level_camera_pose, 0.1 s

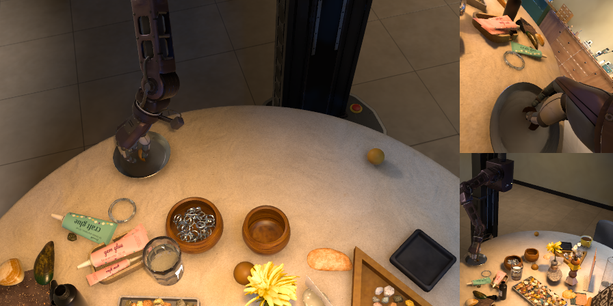R -252 884 612, 0 100 0, -85 0 -52, 6, tips 13 26 105, 13 52 105, 6 37 63, -8 34 55, -18 33 49. Camera 904, -4 82 57, 100 4 0
R437721403500600500415500448006t500500500i500500500m500500500r500500500l500500500

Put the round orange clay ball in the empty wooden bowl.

R438716403500600500415500448007t499498500i499503500r500500499l500500501
